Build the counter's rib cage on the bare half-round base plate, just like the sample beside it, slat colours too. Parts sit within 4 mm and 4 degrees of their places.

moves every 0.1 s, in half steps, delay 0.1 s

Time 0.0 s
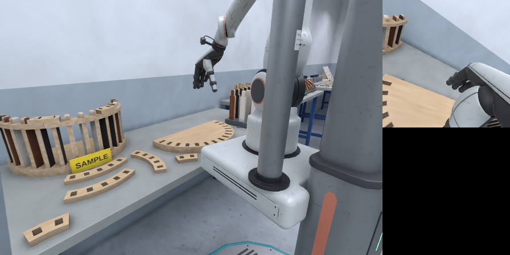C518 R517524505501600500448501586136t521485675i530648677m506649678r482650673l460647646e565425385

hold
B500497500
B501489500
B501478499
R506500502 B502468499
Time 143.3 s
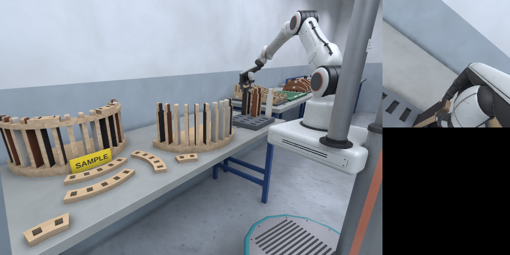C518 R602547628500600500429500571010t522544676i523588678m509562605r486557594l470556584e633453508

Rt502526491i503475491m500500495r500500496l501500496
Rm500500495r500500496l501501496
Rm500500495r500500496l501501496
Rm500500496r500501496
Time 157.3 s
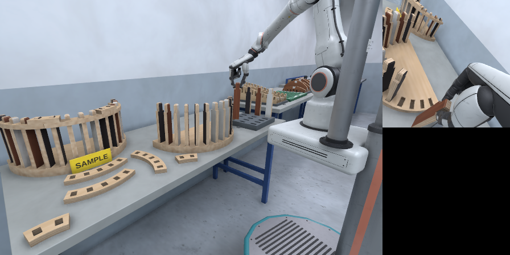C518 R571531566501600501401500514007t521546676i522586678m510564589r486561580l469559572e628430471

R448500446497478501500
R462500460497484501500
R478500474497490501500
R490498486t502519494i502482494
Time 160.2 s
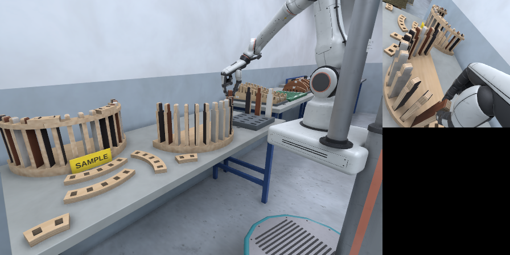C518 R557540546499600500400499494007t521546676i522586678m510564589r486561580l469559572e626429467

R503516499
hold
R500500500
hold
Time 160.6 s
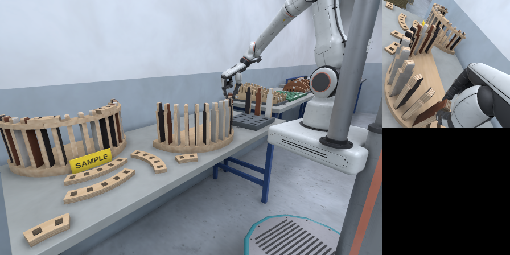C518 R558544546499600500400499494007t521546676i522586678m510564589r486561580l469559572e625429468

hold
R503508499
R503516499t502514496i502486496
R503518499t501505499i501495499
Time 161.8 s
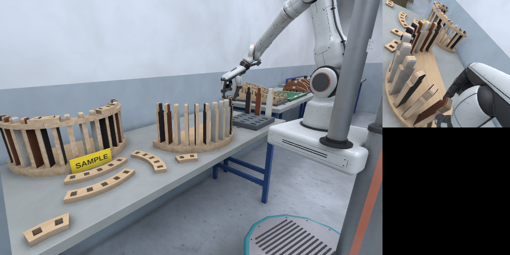C518 R558547547499600500400499494021t521537677i521596678m510564591r486558583l469558574e625430470

Ri500501500m499499510r500500504l501498508
Rm500500508r500500503
Rm500500507r500500503l501499505
Rr500500503
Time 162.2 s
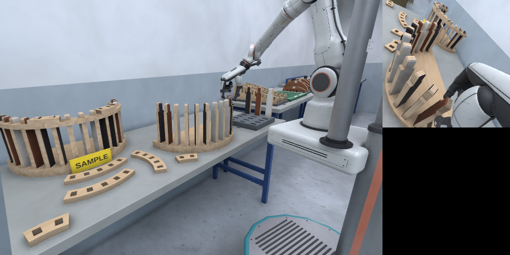C518 R558547547499600500400499494024t521535677i521599678m509562603r486557589l469556583e625430470

R501492498m500500502r500500503l501500502
R501478498r500500503l500500501
R503460499
R503442499
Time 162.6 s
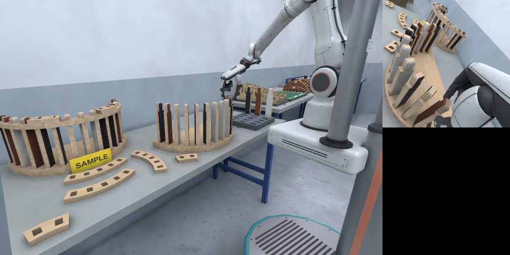C518 R557544547499600500400499494024t521535677i521599678m509561605r486557593l470555585e625429469

R508436501500502500500
R520448510498504499500
R535468522498508499500
R552488537500514500500
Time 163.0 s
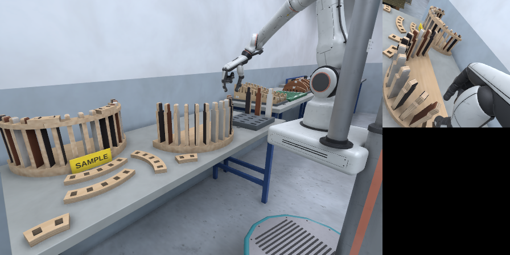C518 R560533548499600501400499497024t521535677i521599678m509561605r486557594l470555585e627428464

R566498546500520500500
R578502555498522499500
R583502559498524499500
R584502560501524498500
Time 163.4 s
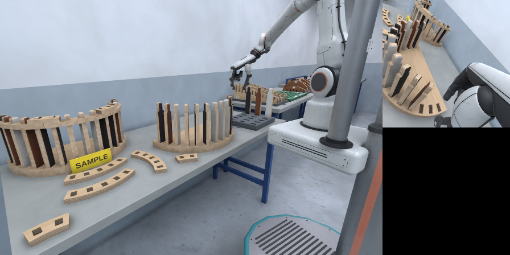C518 R575532559498600499401499512024t521535677i521599678m509561605r486557594l470555585e630428466

R584502560503524499500
R583502557501524498500
R584500560501524498500
R583500559501522498500
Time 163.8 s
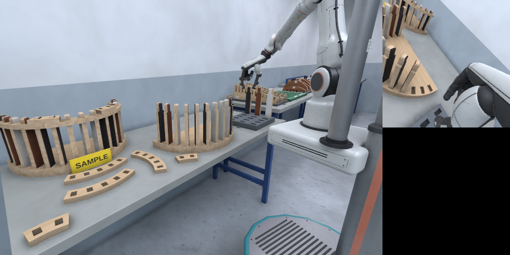C518 R594533573498600499405499530024t521535677i521599678m509561605r486557594l470555585e633429471

R583502559501522496500
R584502560501524496500
R583500557503524499500
R585500558503524499500
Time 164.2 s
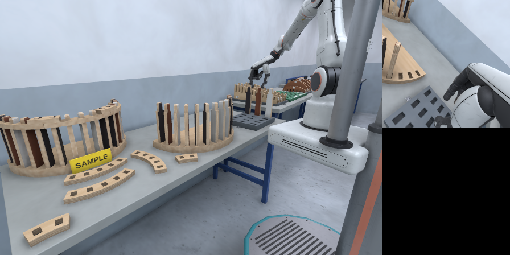C518 R612534586499600499412499547024t521535677i521599678m509561605r486557594l470555585e637432477

R583502557501524498500
R583502559501524496500
R577500557503522497500
R567498549503520499500
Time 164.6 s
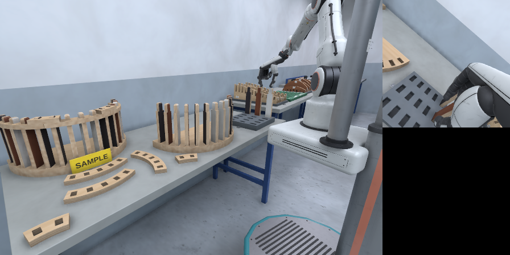C518 R631534599499600499422500562024t521535677i521599678m509561605r486557594l470555585e643435485

R552500537503516499500
R538500525503510497500
R522498515501506496500
R507498505501504498500
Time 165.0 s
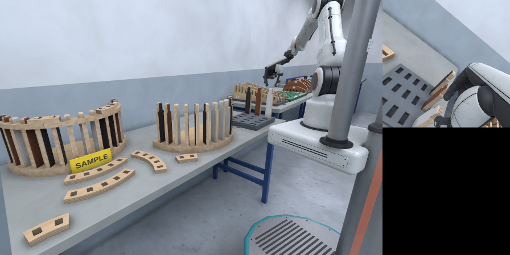C518 R642535607499600500428500570024t521535677i521599678m509561605r486557594l470555585e647439490

hold
hold
hold
hold
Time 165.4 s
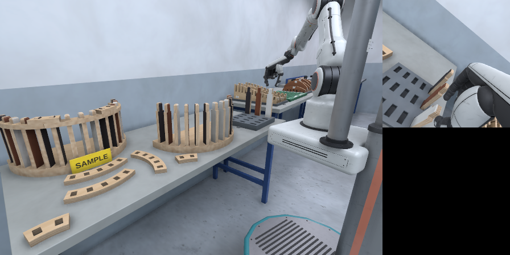C518 R642535607500600500429500571024t521535677i521599678m509561605r486557594l470555585e647439490

hold
hold
R497498497
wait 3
R500512500i500498500
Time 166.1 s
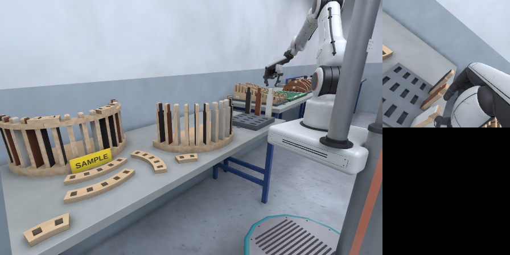C518 R642535607500600500429500571024t521535677i521599678m509561605r486557594l470555585e647439490

R502526501t501506499i501492498m500500499r500500499l501500499
R500540500t500502500i500497500m500501500r499500500l501500500
R500542500t500504499i500495499l500500499
R499538497t501511498i501489498m500500497r500500497l500501497
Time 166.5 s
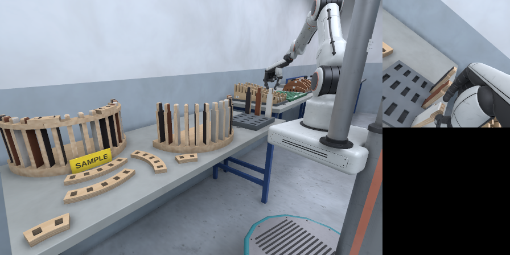C518 R642541608500600500429500571019t522538676i522595678m509562605r486557593l470555584e647440492

R501528498t500503500i500497500m500500501r500500501l500500501
R501514498t500505501i500495501l501500501
Rt499499500i499500500m500500502r500500502
Rt501513497i502486496m500500497r500501497l500501497
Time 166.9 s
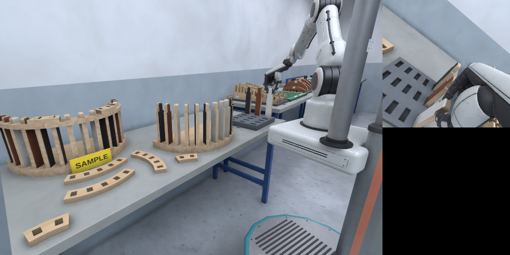C518 R642547608500600500429500571010t522544676i522588678m509562605r486557594l470555585e648442494

Rt502524492i504476491m500499495r500500496l501500496
Rt502527491i504475491r500500496l501501496
Rt502526492m500500495r500500496l501501496
Rm500500495r500500496
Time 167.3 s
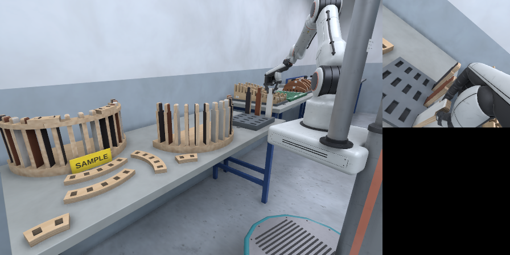C518 R642547608500600500429500571006t522546675i522585677m509561601r486557590l470556580e648442494

Rr500501496l500501497
R499494497m500500496r500501496l500501497
R500480496m500500496r500501496l500501497
R500462496
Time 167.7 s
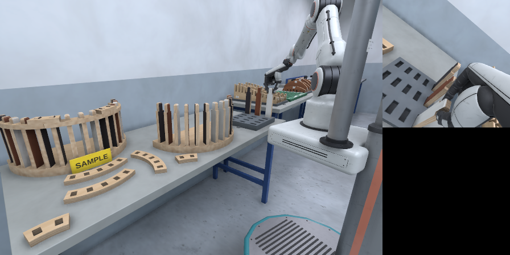C518 R642546608500600500429500571006t522547676i522585677m510562595r486558584l470558576e647442494

R500442494m500500496r500501496l500501497
R496430492500498500500
R482438487500492500500m500501497r499502498l500501498
R463458480500486500500
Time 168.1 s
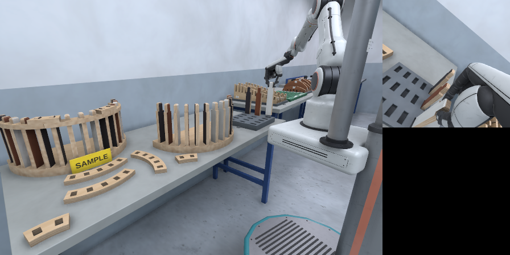C518 R641534607500600501428499570006t521547676i522585677m510562591r486559580l469559573e647439490

R441482469500480500500m499502498r499502499
R425494461500474500500
R414500455498470499500
R407498452497468501500
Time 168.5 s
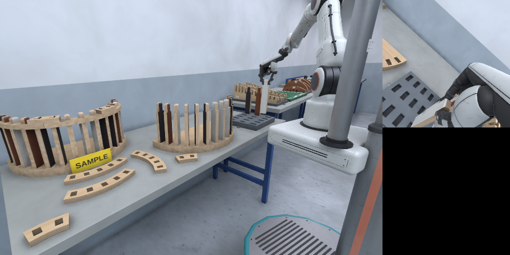C518 R627531600500600501418500557007t521547676i522585677m509564589r485561580l469559572e643436486

R405500451499468502500
R405500451499468502500
R403500451499466502500
R401500450499466502500
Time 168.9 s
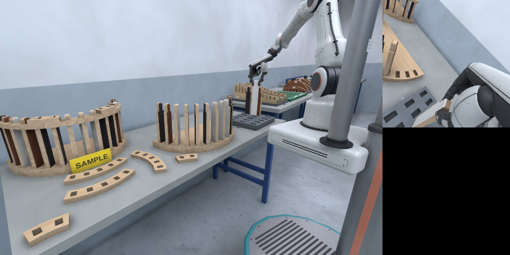C518 R606531590500600501406500535007t521547676i522585677m509564589r485561580l469559572e637434483

R403500451499468502500
R405500451499468502500
R405500451499466502500
R405498451497466501500
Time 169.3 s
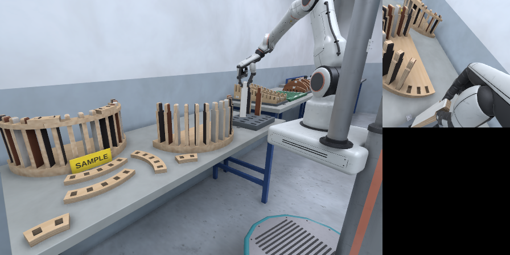C518 R585531579500600501400500510007t521547676i522585677m509564589r485561580l469559572e631434482

R403498451497468501500
R409500453499470502500
R420500457499472502500
R434500466499476502500
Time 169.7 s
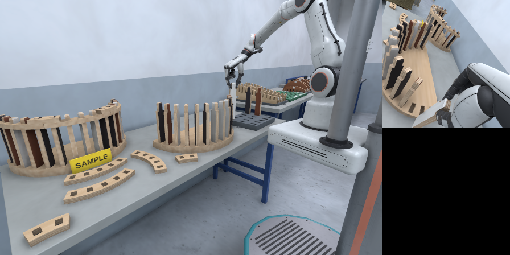C518 R564532569501600501401501485007t521547676i522585677m509564589r485561580l469559572e625435483

R452498475499482502500
R470498482499490502500
R488498493499496502500
hold
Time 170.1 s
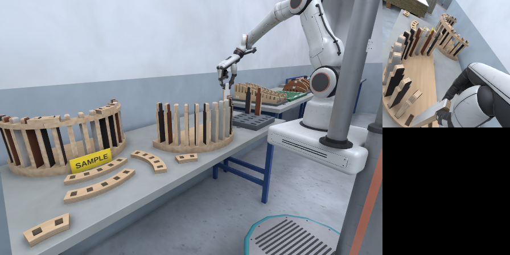C518 R554532564501600501404501474007t521547676i522585677m509564589r485561580l469559572e620436484

R503498499499500502500
hold
hold
R502500494
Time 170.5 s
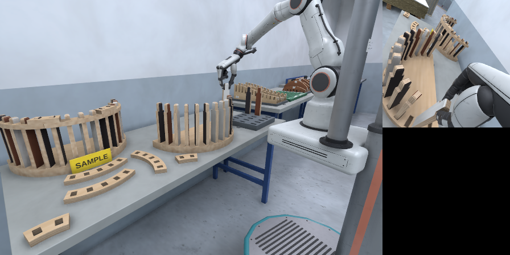C518 R554532564500600500404500473007t521547676i522585677m509564589r485561580l469559572e620436485

R504504489499502502500
R506508485
R507510481
R504514482499500502500t504525491
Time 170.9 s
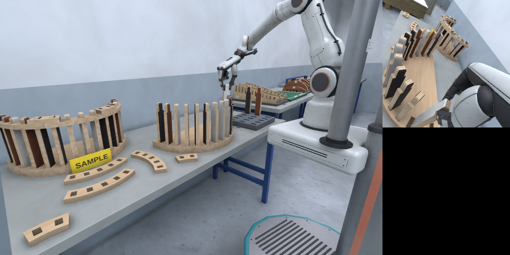C518 R555533562499600500403499474007t521547676i522585677m509564589r485561580l469559572e621436483

R504514484
R504514489
R503514493
R503514497
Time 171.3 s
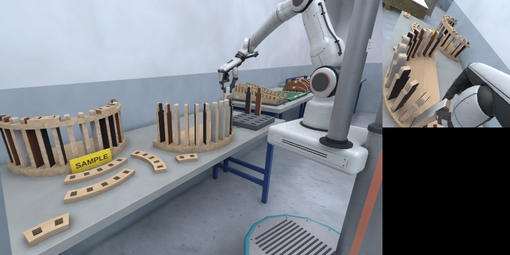C518 R555537559498600500403498474007t522547676i522586677m509564589r485561580l469559572e621435482

R503514499
R501512498
R501512498
R503514497
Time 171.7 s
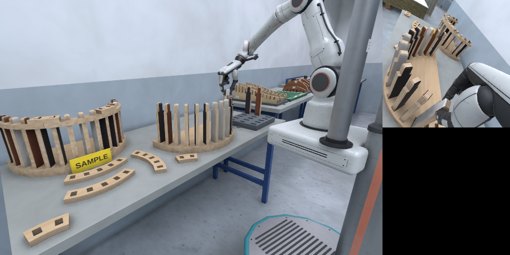C518 R555541559499600499403498474007t522547676i522586677m509564589r485561580l469559572e621436483

R503516499502502501500
R503510499
R501502498
hold
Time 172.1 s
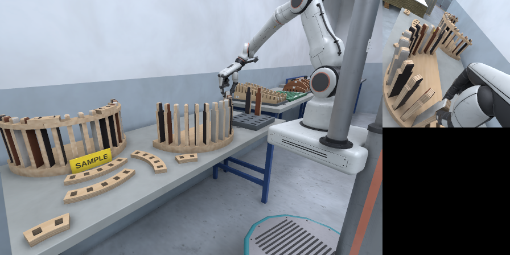C518 R555544559498600500403498475007t522547676i522586677m509564589r485561580l469559572e621436483

hold
hold
hold
R503498499
R504498500
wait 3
R501508498
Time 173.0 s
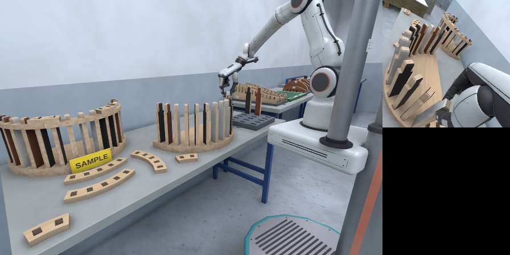C518 R556544559498600500403498475007t522547676i522586677m509564589r485561580l469559572e621436484

R501516498t502519494i503482494
R503516499t501506498i501494498
R503510499t500499500i500501500
R503504499t500499500i500501500
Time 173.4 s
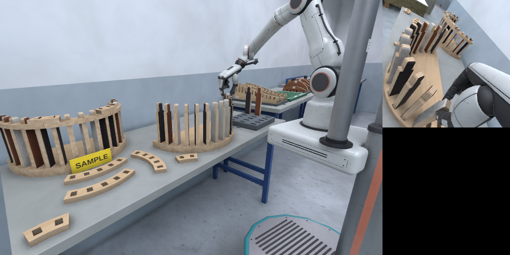C518 R556547559498600500403498475007t522546676i522586677m509564589r485561580l469559572e620437485

R501502498t500499500i500501500
Rt501498500i500502500
Rt500494500i499506500m500499502r500499502l500499502
Rt500491500i499510500m500500503r500498506l500500504
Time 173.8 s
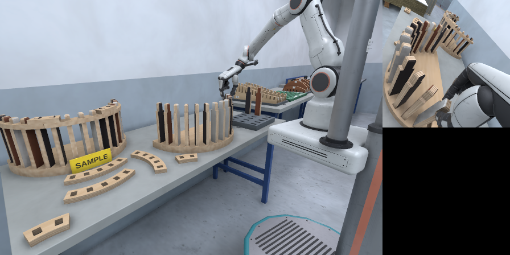C518 R556548559498600500403498475011t522544676i522589677m509564589r485561580l469559572e620437485

Rt499493501i499507501m500498510r500498505l500499505
Rm500499506r500498509l502497508
Ri500501500m500499510
Rt500499500m500500507r500499507l501499503
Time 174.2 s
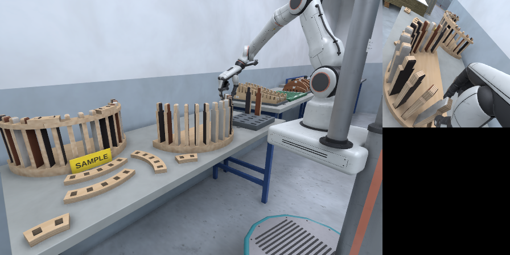C518 R556548559498600500403498475023t522536677i521598678m509562596r486558586l469558578e620437485

Rm500500507r500500503l500500503
Rr500500502
R503488499m500500502r500500501
R503472499
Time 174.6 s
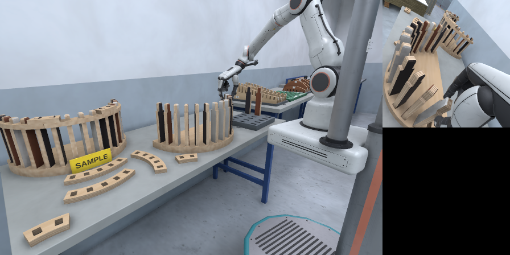C518 R556548559498600500403498475024t521535677i521599678m509561604r486557593l469556584e620437485

R503452499
R503434497m500501501
R511438506498504499500
R523456517498508499500
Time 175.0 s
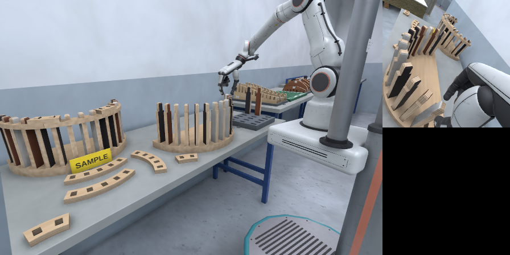C518 R556538559498600500403498475024t521535677i521599678m509561605r486557594l469556584e622435481

R539478532500514500500
R555492546500522500500
R568500558500528500500
R576502565500532500500
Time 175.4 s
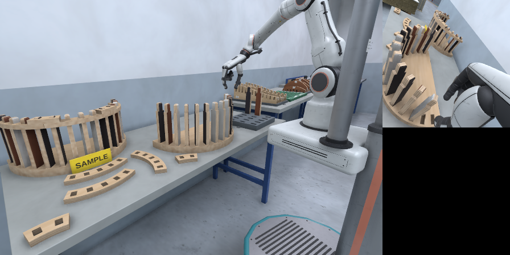C518 R564532566498600500401498486024t521535677i521599678m509562605r486557594l469556584e625434481

R580502566500532500500
R580502566501532498500
R580502566501532498500
R580502566501532498500
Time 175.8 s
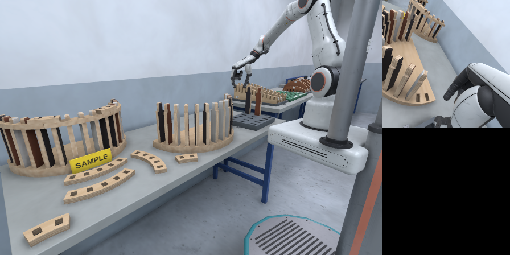C518 R581533581498600499401498511024t521535677i521599678m509562605r486557594l469556584e630436485

R579502568503534499500
R579502568503534499500
R580502566501534498500
R579500568501532498500
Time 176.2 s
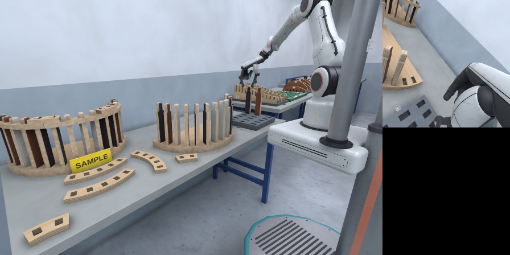C518 R599534597498600499407499536024t521535677i521599678m509562605r486557594l469556584e635438490

R577500568503532497500
R579502568503532497500
R571502561503530499500
R562500551503526499500
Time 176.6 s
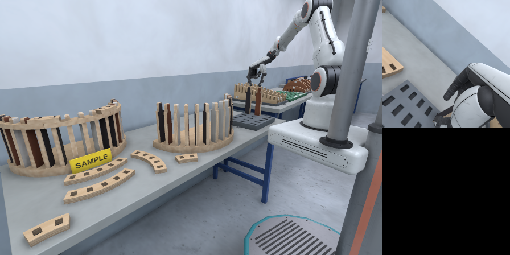C518 R616534612499600499418500558024t521535677i521599678m509562605r486557594l469556584e640443497

R545500538503520497500
R529498526503512499500
R515498512503506499500
R505498504
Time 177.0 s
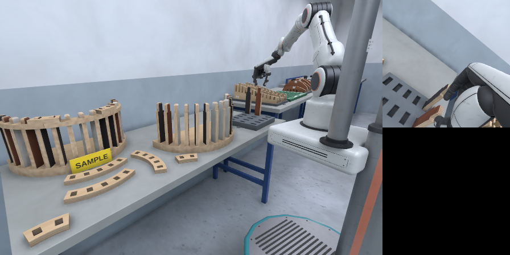C518 R627535621499600499428500569024t521535677i521599678m509562605r486557594l469556584e643447501

R499498497501502498500
R499498497
R499498497
hold
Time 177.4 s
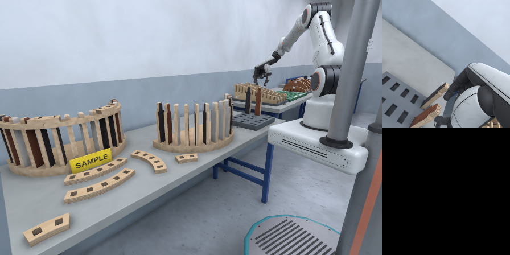C518 R628535622500600500429500571024t521535677i521599678m509562605r486557594l469556584e643447501

hold
hold
R497498497
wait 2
Ri500501500
R498510499i500500501
